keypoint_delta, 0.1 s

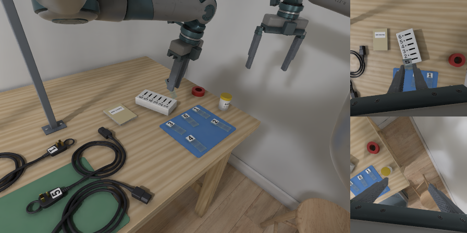R 365 284 690, 0 100 0, 100 0 7, 128. L 30 359 621, -19 98 4, 55 8 83, 25. Camera 1262, 6 62 78, 100 -10 0

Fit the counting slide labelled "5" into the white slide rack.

R500500500500500500500500500 L488510512459486521470489530
